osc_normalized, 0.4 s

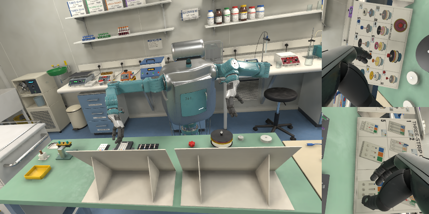R 398 -565 133, 26 -40 -88, 90 44 7, 36, tips 15 21 124, 21 72 125, 4 72 125. L 580 62 243, 35 31 -88, -66 75 0, 96, tips 16 26 115, 22 -120 115, 4 -120 117. Base. Camera 1305 -445 715, -88 15 -44, 24 96 -14

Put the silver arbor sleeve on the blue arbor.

[-0.237, -0.525, -0.089, 0.049, -0.008, -0.079, 0.25, 0.000, 0.000, 0.000, 0.000, 0.000, 0.000, 0.000, 0.000, 0.000, 0.000, 0.000, 0.000, 0.000, 0.000, 0.000, -1.00, 0.000, 0.000, 0.000, 0.000, 0.000, 0.000, 0.000, 0.000, 0.000, 0.000, 0.000, 0.000]
